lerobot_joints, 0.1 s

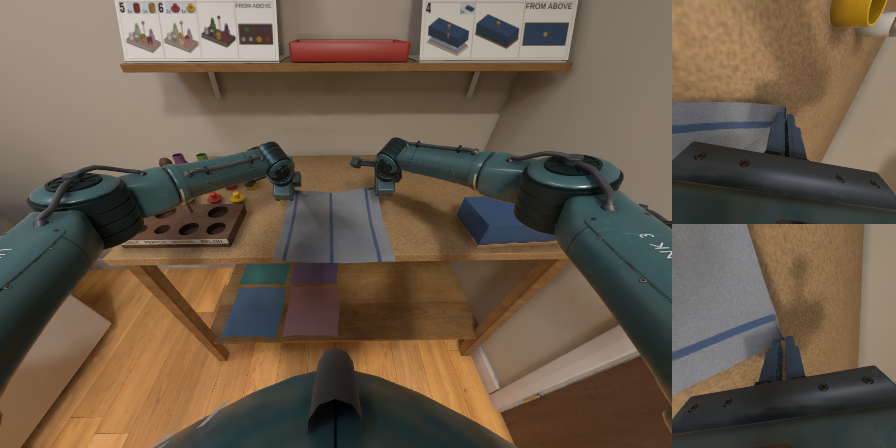R joints 91 15 -107 51 73 -49 -41, 733 -136 89, 61 0 -79, 79 -1 61, 6. L joints 86 21 -95 61 61 -56 142, 713 141 88, 62 0 -79, 79 0 62, 2. Torso joints 299. Base. Head 0 41. Camera 113 0 475, 75 0 -66, 0 -100 0
{"right_j1.pos": 90.8, "right_j2.pos": 14.8, "right_j3.pos": -106.6, "right_j4.pos": 51.4, "right_j5.pos": 72.7, "right_j6.pos": -49.2, "right_j7.pos": -40.7, "right_grip.pos": 6, "left_j1.pos": 86.1, "left_j2.pos": 20.5, "left_j3.pos": -95.4, "left_j4.pos": 61.1, "left_j5.pos": 60.6, "left_j6.pos": -55.6, "left_j7.pos": 142.2, "left_grip.pos": 2, "t1.pos": 299.0, "forward.pos": 0.0, "left.pos": 0.0, "turn_left.pos": 0.0, "pan.pos": -0.1, "tilt.pos": 41.3}

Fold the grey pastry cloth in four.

{"right_j1.pos": 93.0, "right_j2.pos": 16.2, "right_j3.pos": -107.1, "right_j4.pos": 54.6, "right_j5.pos": 74.2, "right_j6.pos": -51.1, "right_j7.pos": -40.2, "right_grip.pos": 6, "left_j1.pos": 87.3, "left_j2.pos": 21.3, "left_j3.pos": -95.0, "left_j4.pos": 62.8, "left_j5.pos": 61.9, "left_j6.pos": -57.7, "left_j7.pos": 141.9, "left_grip.pos": 0, "t1.pos": 300.6, "forward.pos": 0.2, "left.pos": 0.0, "turn_left.pos": 0.0, "pan.pos": 0.0, "tilt.pos": 41.2}
